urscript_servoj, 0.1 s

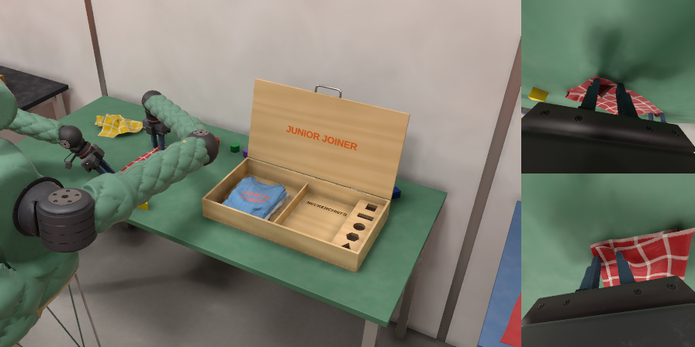R joints 83 4 -92 67 84 -85 -116, 869 196 16, 0 0 -100, -1 -100 0, 28. L joints 91 68 -112 133 65 -40 16, 605 212 19, 32 -48 -82, 83 56 0, 30. Torso joints 601. Base. Camera -533 -1170 1172, 70 43 -56, 52 -85 0
servoj([1.4417, 0.0613, -1.6011, 1.1693, 1.4630, -1.4786, -2.0168]) # right
rq_move(190) # right
servoj([1.5837, 1.1863, -1.9532, 2.3132, 1.1394, -0.6988, 0.2866]) # left
rq_move(186) # left
set_torso([0.601])
set_base([0.000, 0.000, 0.0000])

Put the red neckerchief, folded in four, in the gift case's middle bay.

set_base([0.000, 0.000, -0.0001])
